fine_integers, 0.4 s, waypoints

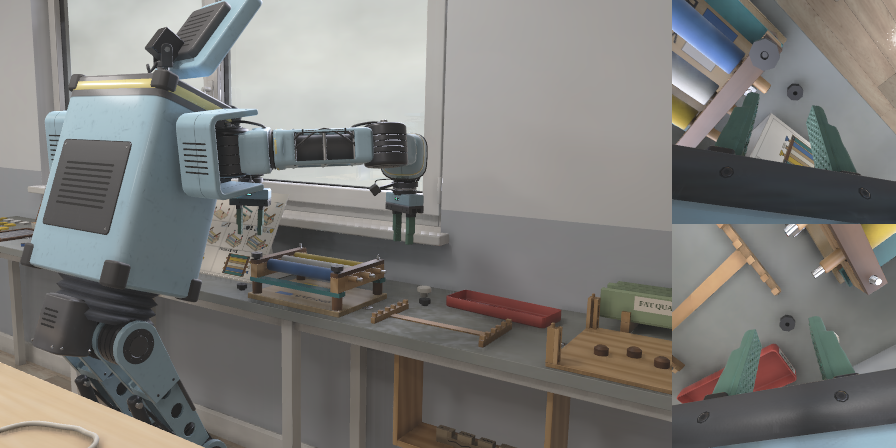R 547 -389 951, -1 0 -100, 42 91 0, 46. L 399 30 948, -2 1 -100, -51 86 2, 46. Base. Camera -990 -1291 1274, 80 58 -16, 59 -81 1
54689,-38857,95129,-6652,-30602,9,4567,39944,3043,94802,8219,-30131,-318,4567,0,0,0

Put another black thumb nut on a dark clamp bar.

60386,-42442,88386,-1498,-31379,22,4567,40885,5488,94813,18190,-25477,-272,4567,6,-7,-2
